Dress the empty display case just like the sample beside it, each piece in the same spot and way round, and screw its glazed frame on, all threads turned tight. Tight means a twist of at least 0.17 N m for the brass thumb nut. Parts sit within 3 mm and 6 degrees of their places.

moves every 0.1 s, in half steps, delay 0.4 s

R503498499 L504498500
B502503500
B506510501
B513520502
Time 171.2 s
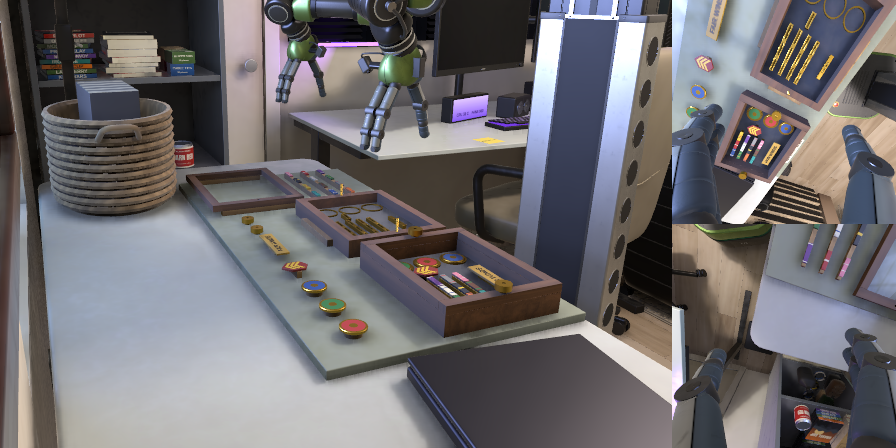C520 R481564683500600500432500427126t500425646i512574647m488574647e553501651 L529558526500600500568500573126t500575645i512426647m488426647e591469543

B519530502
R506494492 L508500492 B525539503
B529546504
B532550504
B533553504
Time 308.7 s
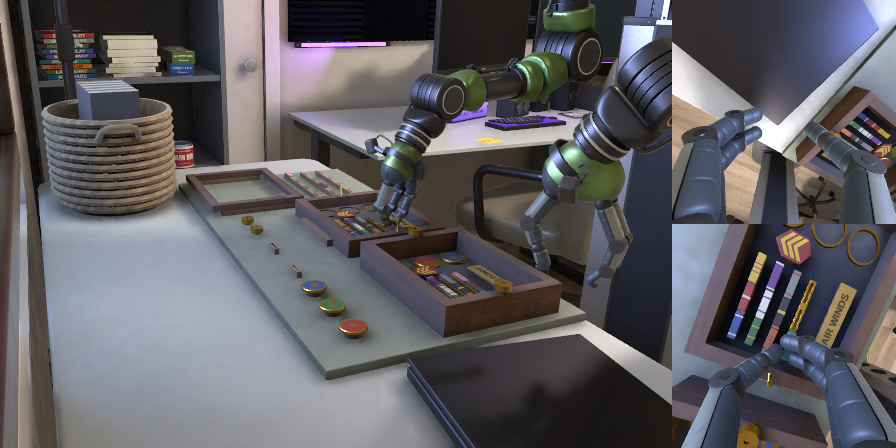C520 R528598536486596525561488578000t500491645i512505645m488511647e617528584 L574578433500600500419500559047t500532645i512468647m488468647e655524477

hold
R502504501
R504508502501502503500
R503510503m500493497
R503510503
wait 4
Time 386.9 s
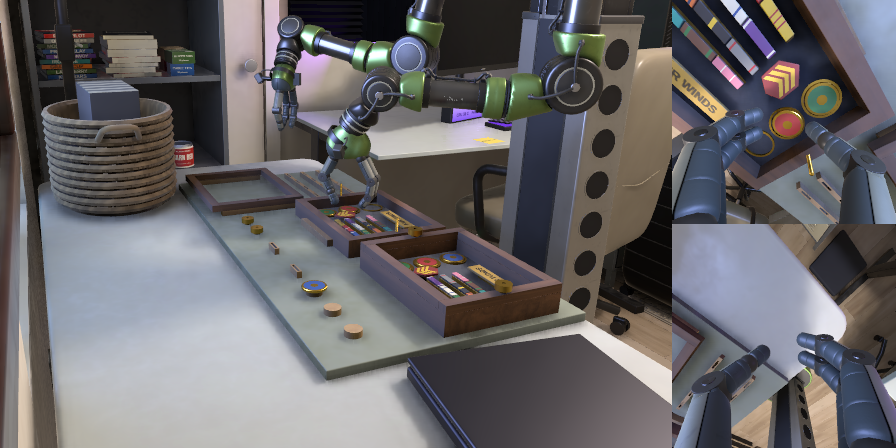C520 R468584685500600500530500595030t500476646i512522646m488523647e551537664 L510601572505600498407505536047t500533645i512469647m488469647e609539554

L507502499
L509500499
hold
L506500500
hold
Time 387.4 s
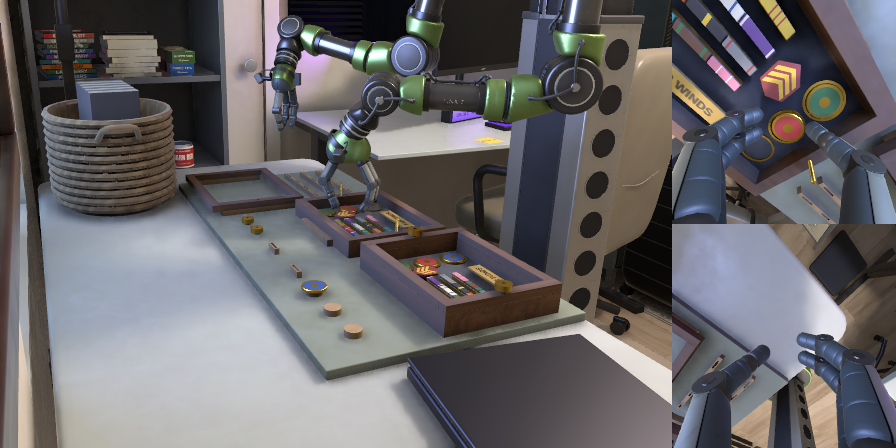C520 R468584685500600500530500595030t500476646i512522646m488523647e551537664 L510603572505600498407505536047t500533645i512469647m488469647e609539554

L504498500
L504490500
L503482499
L503478499
L503478499
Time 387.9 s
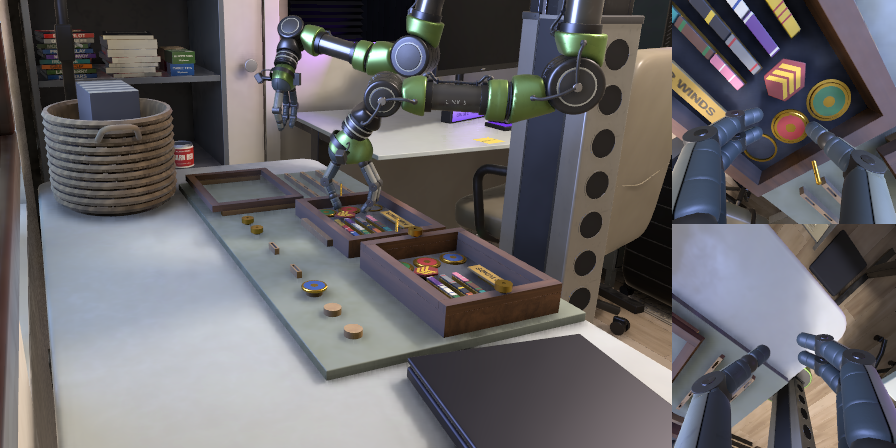C520 R468584685500600500530500595030t500476646i512522646m488523647e551537664 L511603572505600498407505536047t500533645i512469647m488469647e610538554

L503484499
hold
hold
hold
hold
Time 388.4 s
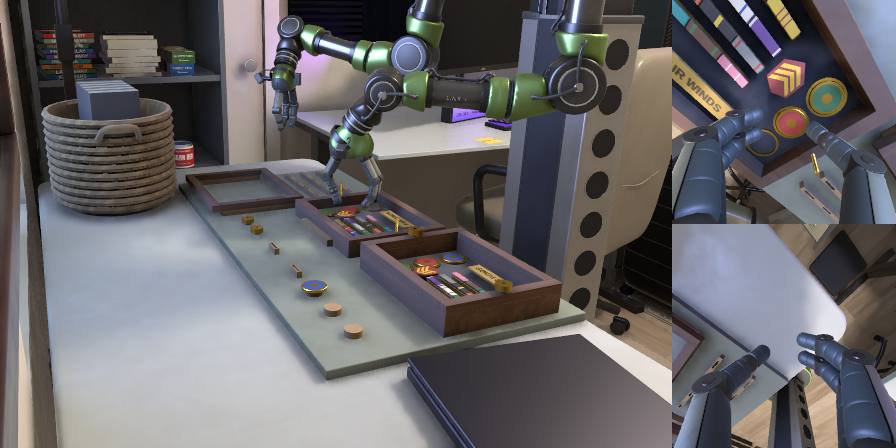C520 R468584685500600500530500595030t500476646i512522646m488523647e551537664 L511600572505600498407505536047t500533645i512469647m488469647e611538554

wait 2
L501486498
L500474496
L497458481
L496452462502502501500
L490456431
L484466402501504503500
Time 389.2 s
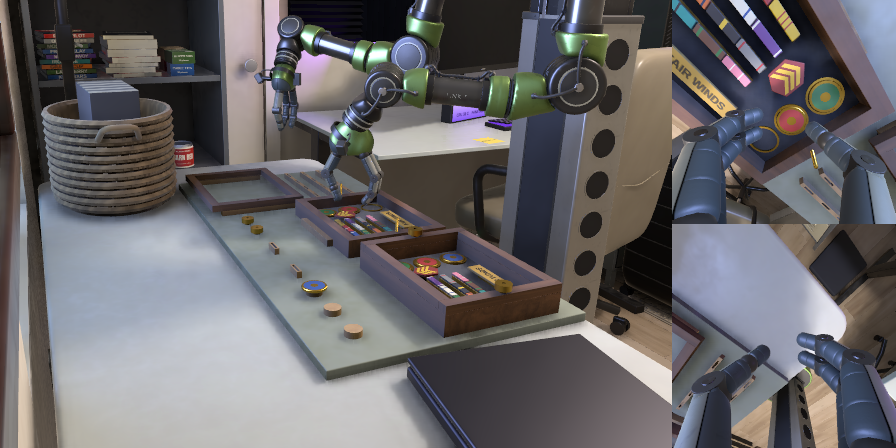C520 R468584685500600500530500595030t500476646i512522646m488523647e551537664 L511598572505600498407505536047t500533645i512469647m488469647e611538554

R503498499 L480480381
L480490372
L478496370499502502500
L478498370
L478498370499504502500
